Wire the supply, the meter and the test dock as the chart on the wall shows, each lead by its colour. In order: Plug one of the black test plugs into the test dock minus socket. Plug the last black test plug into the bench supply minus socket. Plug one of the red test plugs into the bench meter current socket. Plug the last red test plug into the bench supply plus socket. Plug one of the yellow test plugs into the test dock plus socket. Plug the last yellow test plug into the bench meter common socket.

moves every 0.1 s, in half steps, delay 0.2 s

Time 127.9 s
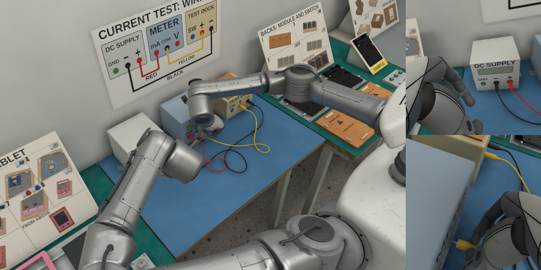C545 R492727479463592510579525556000t518541622i520561623m507549567r489546560e573663475 L471686406518593533588500453011t517468623i518430624m507453580r489457571e461627294

R493498514t503528485
R492498517t503528485
R490498517t503528486
Rt503528486
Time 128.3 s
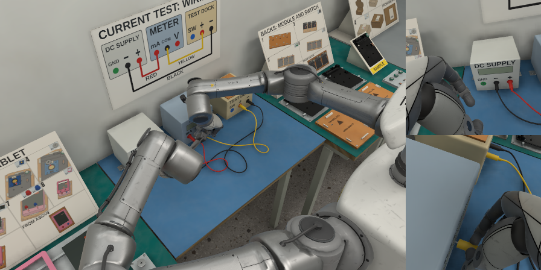C545 R491727480463593509579525556000t518541622i519561623m507549567r489546560e572663474 L471685406518593533588500453011t517468623i518430624m507453580r489457571e461627294

R494498511500502500500t503528485
R496498511t503528486i506474483
Rt503528485
R497498508t503528485
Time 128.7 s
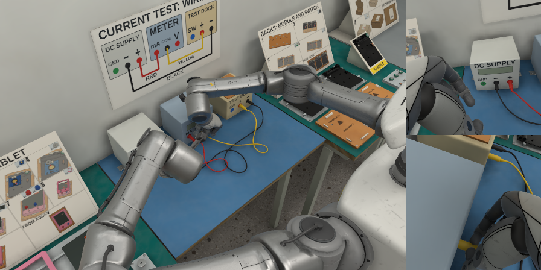C545 R490727481464593509579525556000t518541622i519561623m507549567r489546560e571663473 L471686406518593533588500452011t517468623i518430624m507453580r489457571e461627294

R503498503t503528485
R507498497t503528485
R507498497t504528485
Rt502519491i504482490
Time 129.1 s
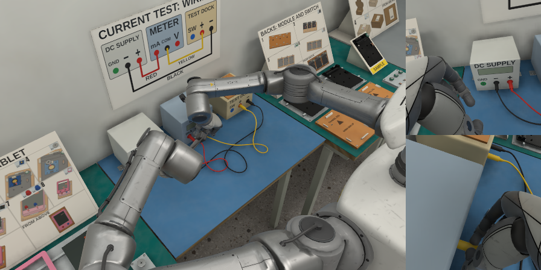C545 R491727481463593510579525556000t518541622i519561623m507549567r489546560e571663474 L471686406518593533588500453011t517468623i518430624m507453580r489457571e461627294

Rt501505498i501495498
R504498498t500499500i500501500
R502498499
hold
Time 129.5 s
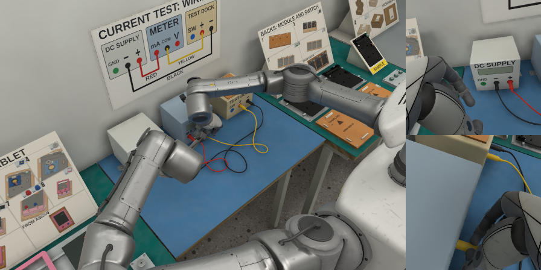C545 R491727481464593510579525556000t518539622i519562623m507549567r489546560e572663474 L471686406518593533588500453011t517468623i518430624m507453580r489457571e461627294

Rt500499500i500500499
Rt500498500i500501500
R505492498t499494500i499506500m500499503r500499502
R509486496t498491500i498511500m500499506r500499505
R517476490t499491500i499510500m500499506r500499506
R526466480m500500507r500499506e509478511
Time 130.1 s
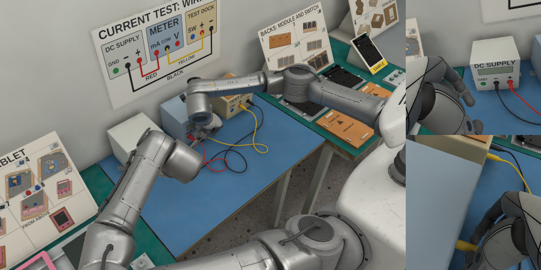C545 R491726481464593510579525556004t517536622i519565623m507549568r489546560e572663474 L471686406518593533588500453011t517468623i518430624m507453580r489457571e461627294

R536458467500498500500i500501500m500500506r500499506e514458516
R543452455m499499505r500499505e514438516
R551446447m499499503e514422511 Le498506501
R551440442r500499502e508408503 L502496499500500500500
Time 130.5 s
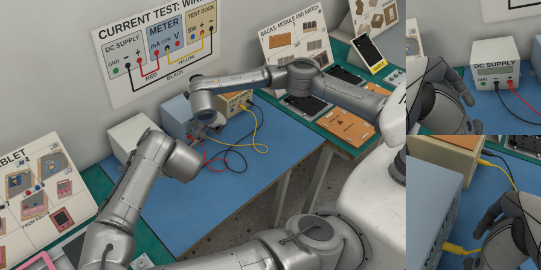C545 R497719475463592510578525557017t516528622i518574623m507548577r489544569e576654478 L471686406518593533588500452011t517468623i518430624m507453580r489457571e461627294

R551434442m500500501e510402498
R548432446e509404491
R543438453e509426491
R536448462e507444490
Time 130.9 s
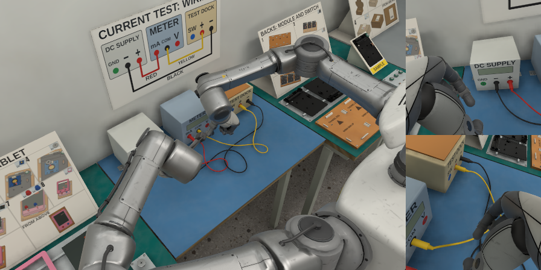C545 R506708465463592510578525557016t516528622i518574623m506547579r489543571e578639479 L471686406518593533588500452011t517468623i518430624m507453580r489457571e461627294

R525464473e504456489
R517476484e500468489
hold
hold
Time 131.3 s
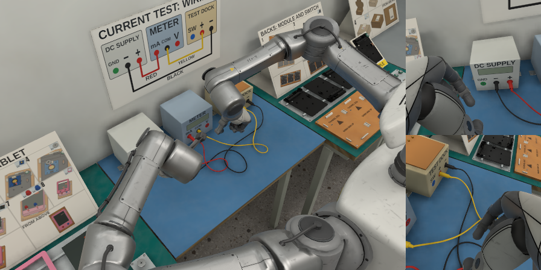C545 R513698457463592510579525557016t516528622i518574623m506547580r489543572e580625478 L471686406518593533588500452011t517468623i518430624m507453580r489457571e461627294

hold
hold
hold
hold
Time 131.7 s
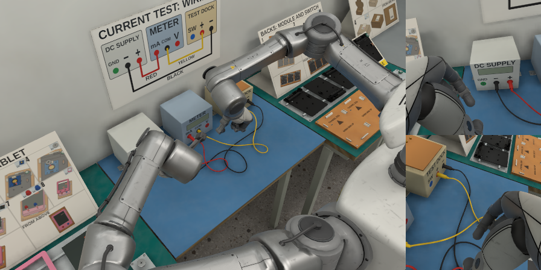C545 R514697456464593510579525556016t516528622i518574623m506547580r489543572e580623477 L471686406518593533588500452011t517468623i518430624m507453580r489457571e461627294

hold
hold
hold
hold
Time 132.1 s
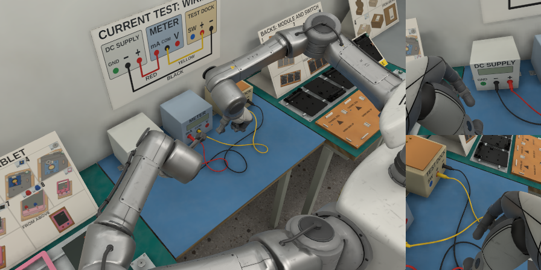C545 R514697456464593510579525556016t516528622i518574623m506547580r489543572e580623477 L471686406518593533588500452011t517468623i518430624m507453580r489457571e461627294

hold
hold
hold
hold
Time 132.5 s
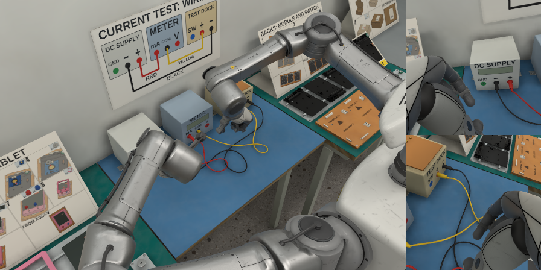C545 R514697456464593510579525556016t516528622i518574623m506547580r489543572e580623477 L471686406518593533588500452011t517468623i518430624m507453580r489457571e461627294

done
